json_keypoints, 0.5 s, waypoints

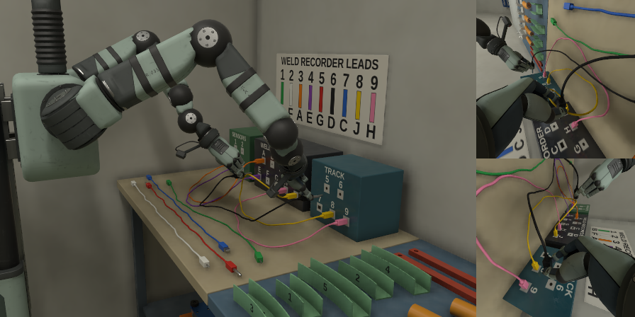R 582 -271 119, 64 -7 -77, 12 99 0, 4, tips 12 26 105, 14 48 106, 5 37 55, -8 35 49. L 512 -32 120, 61 19 -77, -18 98 10, 2, tips 12 -30 104, 13 -51 106, 6 -37 54, -9 -36 48. Base. Camera -24 -1123 466, 43 87 -24, 90 -44 0
{"right": {"points": [505.9, -261.8, 211.0, 580.7, -282.6, 118.7, 583.5, -258.9, 118.8], "thumb": [12.3, 25.9, 104.9], "index": [14.3, 47.7, 105.8], "middle": [5.4, 37.0, 55.0], "ring": [-8.4, 35.2, 49.1]}, "left": {"points": [439.0, -55.2, 212.5, 510.5, -21.7, 121.4, 514.4, -43.1, 119.2], "thumb": [11.7, -29.9, 104.4], "index": [13.0, -51.4, 106.1], "middle": [5.9, -37.4, 54.0], "ring": [-8.7, -35.8, 48.1]}, "base": [0.0, 0.0, 0.000]}

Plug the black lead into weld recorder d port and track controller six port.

{"right": {"points": [544.1, -271.5, 202.2, 620.8, -282.8, 110.1, 621.2, -262.8, 110.1], "thumb": [14.3, 34.9, 102.9], "index": [15.3, 38.6, 102.7], "middle": [5.3, 37.0, 54.8], "ring": [-8.3, 35.3, 49.0]}, "left": {"points": [531.5, -43.8, 205.7, 608.6, -32.9, 113.9, 608.7, -53.4, 113.7], "thumb": [14.2, -44.4, 99.9], "index": [15.8, -35.4, 100.0], "middle": [5.9, -37.4, 53.5], "ring": [-8.7, -36.3, 47.5]}, "base": [0.2, 0.0, 0.000]}
